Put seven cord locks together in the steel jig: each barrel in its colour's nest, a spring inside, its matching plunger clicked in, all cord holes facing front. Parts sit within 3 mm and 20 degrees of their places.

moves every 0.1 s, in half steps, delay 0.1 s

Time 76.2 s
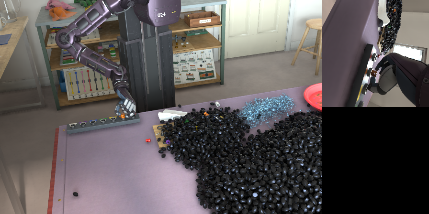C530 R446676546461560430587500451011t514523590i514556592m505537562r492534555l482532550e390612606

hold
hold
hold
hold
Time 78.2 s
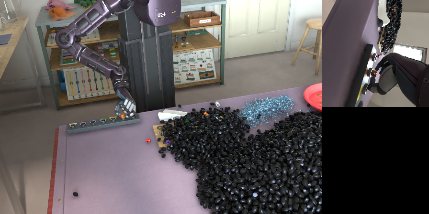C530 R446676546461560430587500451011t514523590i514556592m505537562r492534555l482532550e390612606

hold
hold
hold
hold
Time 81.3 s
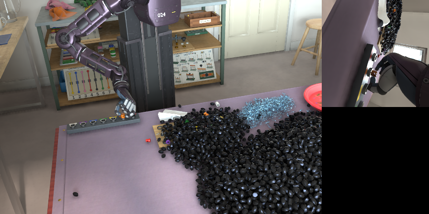C530 R446676546461560430587500451011t514523590i514556592m505537562r492534555l482532550e390612606

hold
hold
hold
hold
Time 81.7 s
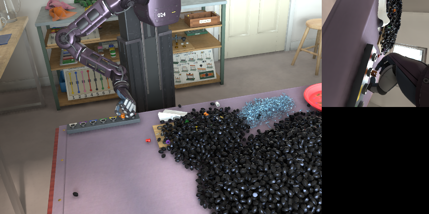C530 R446676546461560430587500451011t514523590i514556592m505537562r492534555l482532550e390612606

hold
hold
hold
hold
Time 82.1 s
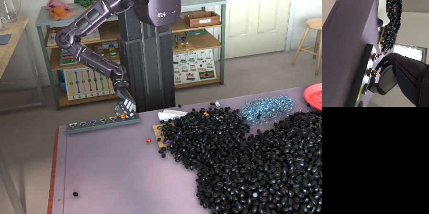C530 R446676546461560430587500451011t514523590i514556592m505537562r492534555l482532550e390612606

hold
hold
hold
hold
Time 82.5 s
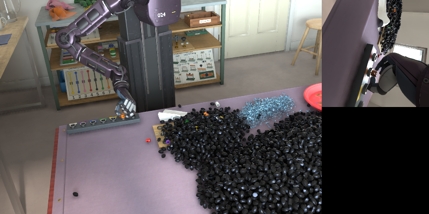C530 R446676546461560430587500451011t514523590i514556592m505537562r492534555l482532550e390612606

hold
hold
hold
hold
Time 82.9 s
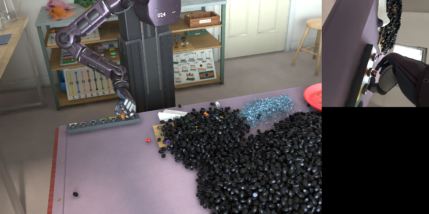C530 R446676546461560430587500451011t514523590i514556592m505537562r492534555l482532550e390612606

hold
hold
hold
hold
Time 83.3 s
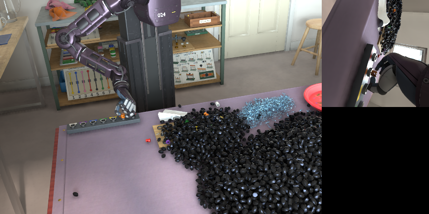C530 R446676546461560430587500451011t514523590i514556592m505537562r492534555l482532550e390612606

hold
hold
hold
hold
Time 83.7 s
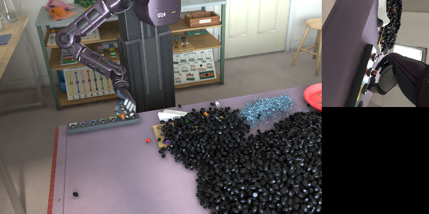C530 R446676546461560430587500451011t514523590i514556592m505537562r492534555l482532550e390612606

hold
hold
hold
hold
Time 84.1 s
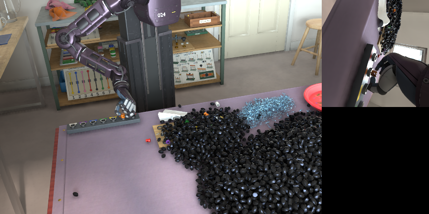C530 R446676546461560430587500451011t514523590i514556592m505537562r492534555l482532550e390612606

hold
hold
hold
hold
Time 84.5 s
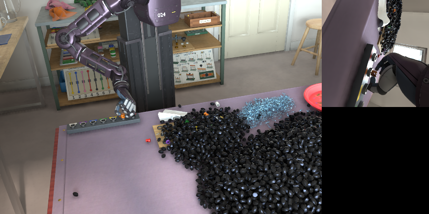C530 R446676546461560430587500451011t514523590i514556592m505537562r492534555l482532550e390612606

hold
hold
hold
hold
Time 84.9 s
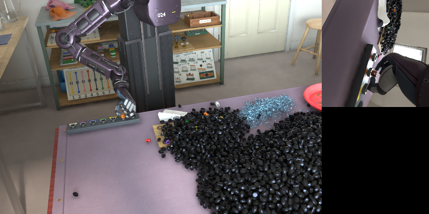C530 R446676546461560430587500451011t514523590i514556592m505537562r492534555l482532550e390612606

hold
hold
hold
hold
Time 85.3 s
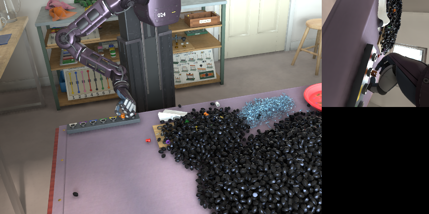C530 R446676546461560430587500451011t514523590i514556592m505537562r492534555l482532550e390612606

hold
hold
hold
R503492499
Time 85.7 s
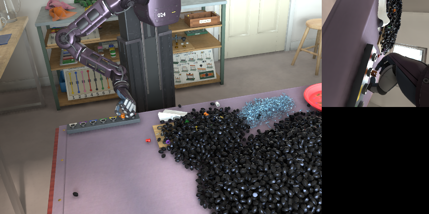C530 R446676546461560430587500451011t514523590i514556592m505537562r492534555l482532550e390612606

R503484499
R502474501
R504468502
R509456499504498500500
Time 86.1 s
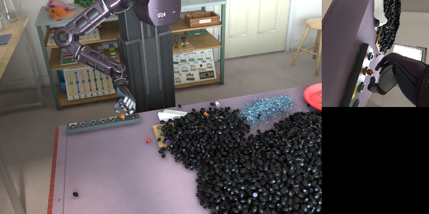C530 R446672546461560430587500451011t514523590i514556592m505537562r492534555l482532550e388609605

R518450503511496500500
R546456509520492498500
R574470516530488495500
R590484519535486493500
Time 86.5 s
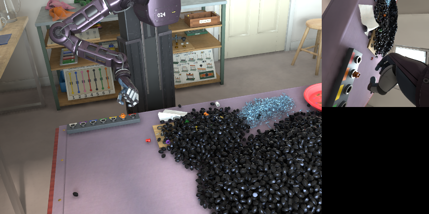C530 R454664548465569437589504455011t514523590i514556592m505537562r492533555l482532550e388604596

R596492519537486494500
R598496520537486494500
R601496519538484492500
R598498520538484492500
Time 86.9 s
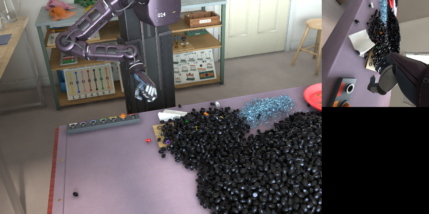C530 R473663552474585454594511467011t514523590i514556592m505537562r492533555l482532550e397614587

R596498519538484492500
R597498517538486492500
R599498518538486492500e580538454
R600498521538484492500e582520441
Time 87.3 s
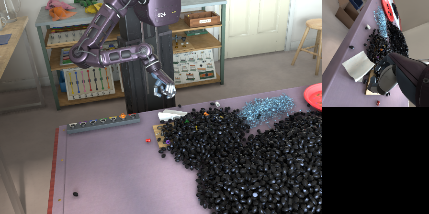C530 R493663556482595475597513480011t514523590i514556592m505537562r492533555l482532550e413624578

R598500520538484492500e576500433
R597500517538486492500e579490431
R599500518538486492500e582488439
R596500519538486492500e583494453
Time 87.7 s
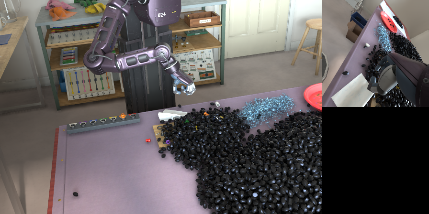C530 R513663561488599499599512494011t514523590i514556592m505537562r492533555l482532550e429624565

R596500519537486494500e586504471
R598500520537486494500
R596504519536486491500
R592518518536488491500
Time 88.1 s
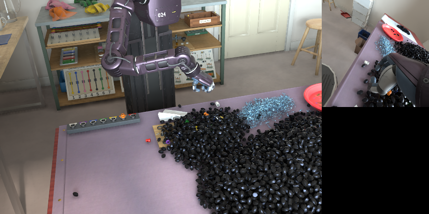C530 R535664566491596527599507508011t514523590i514556592m505537562r492533555l482532550e448625561

R584532516535488493500
R558550512528488495500
R532560507522492494500
R509556504
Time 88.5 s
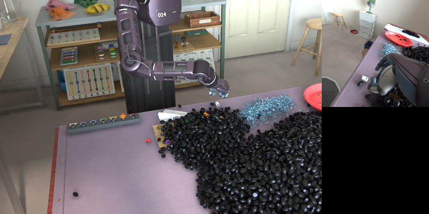C530 R545672568492590544599501516011t514523590i514556592m505537562r492533555l482532550e463628564

R503544503503500499500
R499526502
hold
hold
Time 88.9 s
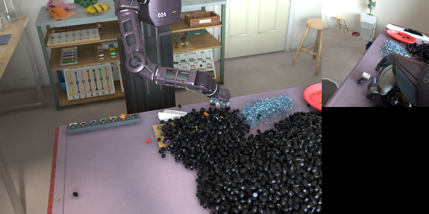C530 R545678568492589545599500516011t514523590i514556592m505537562r492533555l482532550e465630566

hold
hold
hold
hold
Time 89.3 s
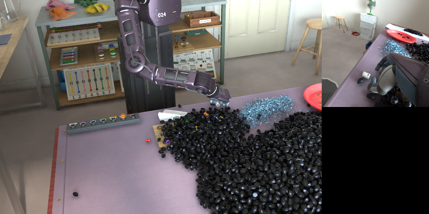C530 R545678568492589545599501516011t514523590i514556592m505537562r492533555l482532550e465630566

hold
hold
hold
hold
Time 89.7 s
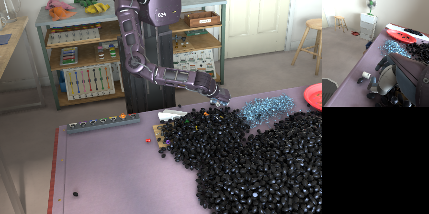C530 R545678568492589545599501516011t514523590i514556592m505537562r492533555l482532550e465630566

hold
hold
hold
hold
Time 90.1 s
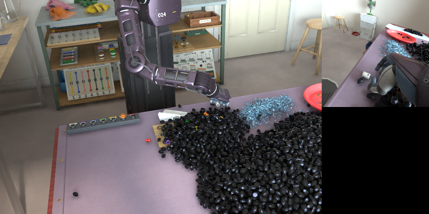C530 R545678568492589545599501516011t514523590i514556592m505537562r492533555l482532550e465630566

R500506511
R499512517
R497516523501502498500
R498516521
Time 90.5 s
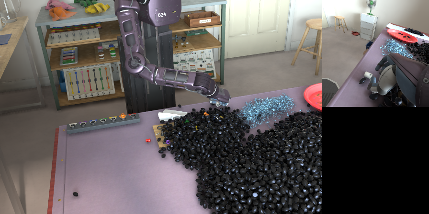C530 R545680571493589545599500516011t514523590i514556592m505537562r492533555l482532550e464631567

R498516514
R502512505
R502510501
R502508501
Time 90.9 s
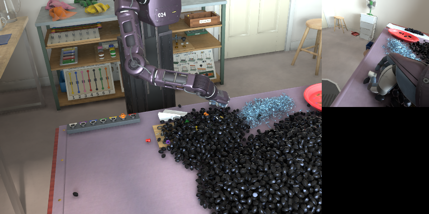C530 R545683572493589545599500515011t514523590i514556592m505537562r492533555l482532550e464632569

R499508502
R499508502
hold
Rr499501501
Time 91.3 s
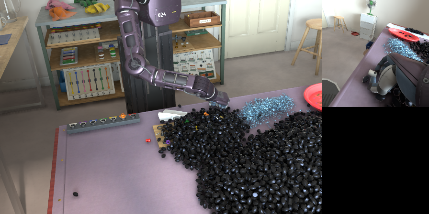C530 R545684572494589545599499515011t514523590i514556592m505537562r492533555l482532550e464632569

hold
Rt500505500i501495500
hold
Ri501495500
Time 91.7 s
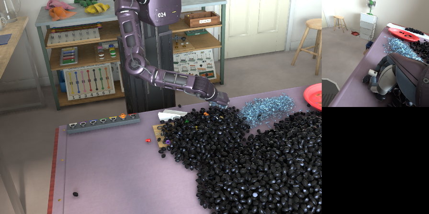C530 R545684572493589545599500515006t514526590i515553592m505537562r491534556l482532550e464633569

Ri500495500
Rt500499500i500497500
Rt500500499i500497499r501500499
Rt501501498i501497498m500500498r500500498l501501498
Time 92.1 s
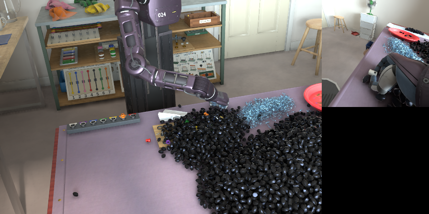C530 R545684572493589545599500515005t514526591i515550592m505537562r491534555l482532550e464633569

Rt501503499m500500497
Ri500497499r500500498
Ri500497499m500500498r500500498l500500498
Rt500502499m500500498r500500498
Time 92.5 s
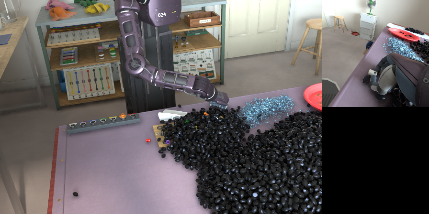C530 R545684572493589545599500515004t515526590i515549592m505537559r492534553l482533547e464633569

Rt500503499
hold
R502496501
R502492501
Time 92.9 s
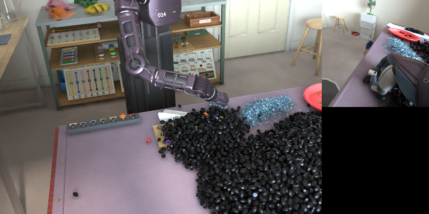C530 R545684572493589545599500515004t515526590i515549592m505537557r491534552l482533546e464632569

R499488502
R499484502
R499480502
R502470501
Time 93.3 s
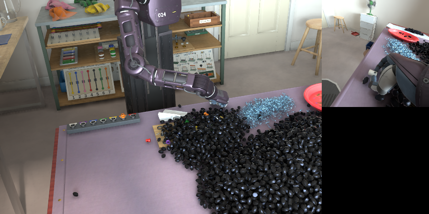C530 R544681572493589545599500515004t515526590i515549592m505537557r491534552l482533546e463632568

R502458501
R496442500496500500500
R483428499487500499500
R458430495478500495500
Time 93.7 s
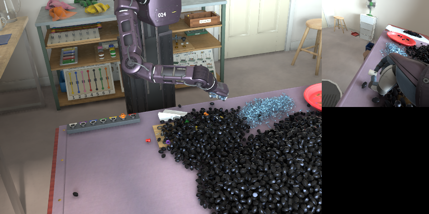C530 R543670572494591541599500515004t515526590i515549592m505537557r491534552l482533546e459630565

R426446486472498495500
R400468479470498494500
R388486476467498495500
R386496477467498495500
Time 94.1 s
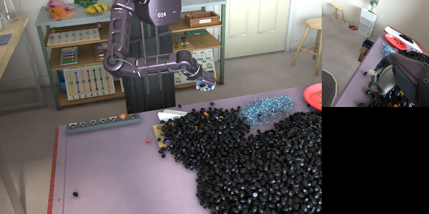C530 R522663566498598518599499516004t515526590i515549592m505537557r491534552l482533546e438625563

R388500478467498495500
R388500478467498495500
R386500476467498495500
R386502476469498496500
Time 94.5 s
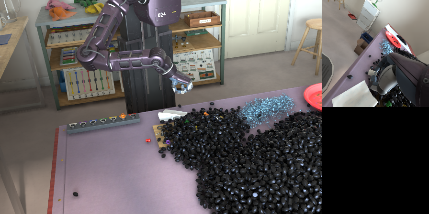C530 R502663562502600498599499517004t515526590i515549592m505537557r491534552l482533546e414614567

R386502476467500495500
R389502475467500495500
R389500475467500495500
R405500479472498495500
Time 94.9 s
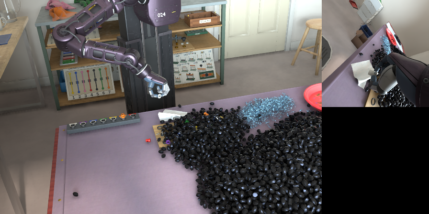C530 R479663555505597475599499517004t515526590i515549592m505537557r491534552l482533546e395593572

R436500488482498497500
R458500491487500499500
R467500490489500500500
R468500493490500498500
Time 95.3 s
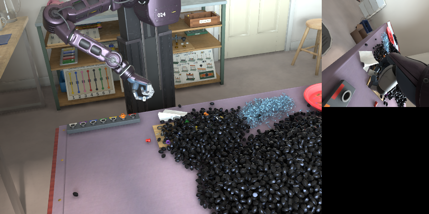C530 R468662553508593464598499518004t515526590i515549592m505537557r491534552l482533546e392579572

R468500493490500498500
R466502494489498500500
R465500491489498500500
R461500490488500497500
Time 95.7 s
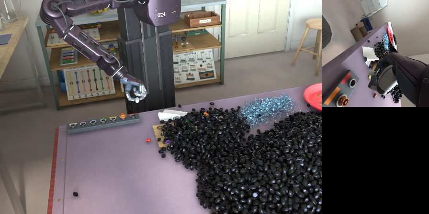C530 R460663551509590458598499519004t515526590i515549592m505537557r491534552l482533546e392572572

R460500492488500497500
R460500492488500497500
R462500492489500500500
R446502488484500497500
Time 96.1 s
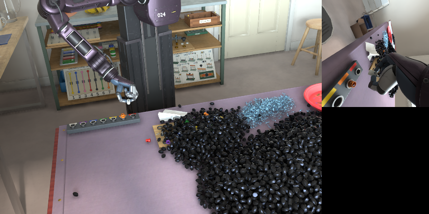C530 R452663549510586451598499519004t515526590i515549592m505537557r491534552l482533546e390568574

R419502481476500496500
R396502478470498494500
R390502477468498493500
R388502476466498494500
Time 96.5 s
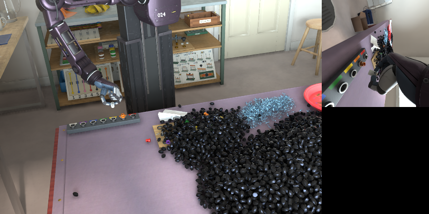C530 R433663544514575435598499520004t515526590i515549592m505537557r491534552l482533546e390564575

R389502475466498494500
R389502475467498495500
R395506475469500496500
R408512476471502496500
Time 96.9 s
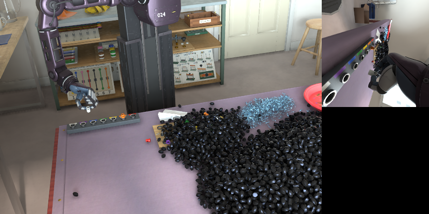C530 R410663539518558421598499522004t515526590i515549592m505537557r491534552l482533546e389570575

R422522480473502497500
R447530486479500498500
R477536492487500499500
R494530498
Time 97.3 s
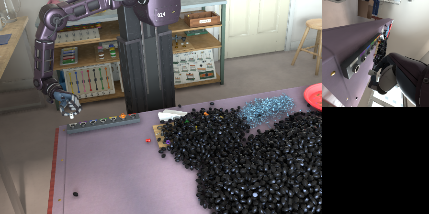C530 R398668536520546414597500523004t515526590i515549592m505537557r491534552l482533546e390583576

R501516498
hold
R504500500500502500500
R504500502
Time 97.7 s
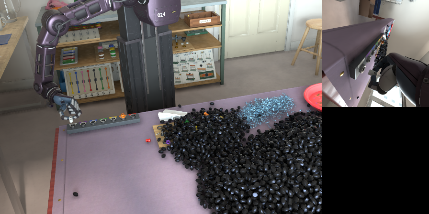C530 R398670536519546413598500522004t515526590i515549592m505537557r491534552l482533546e390586577

hold
hold
hold
hold
